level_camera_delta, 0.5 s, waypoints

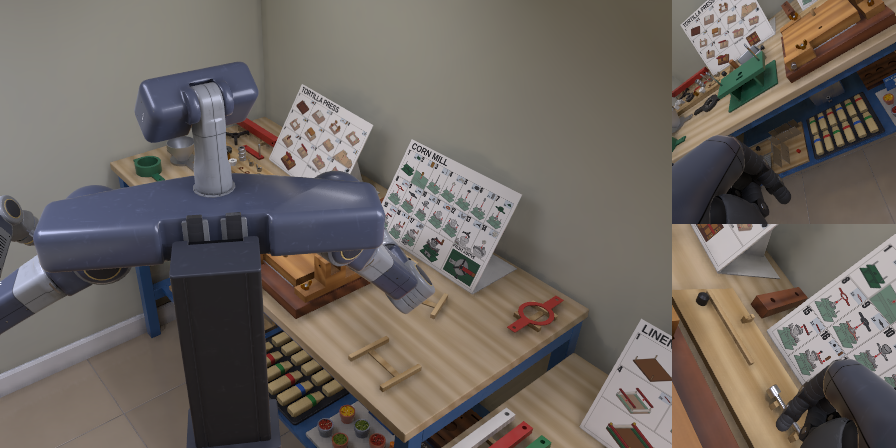R 87 1070 1560, 0 100 2, 38 -2 92, 11, tips 14 28 124, 15 66 126, 7 43 74, -10 40 66, -21 39 59. L -608 965 1273, 0 100 0, -60 0 -80, 16, tips 15 -25 124, 15 -69 125, 6 -43 74, -10 -41 66, -22 -39 59. Base. Camera 1172, 1 54 84, 100 -1 0

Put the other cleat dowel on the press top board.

R575529478497501501499t500500500i500500500m500500500r500500500l500500500 L500500500500500500501t500500500i499500500m500500500r500500500l500500500
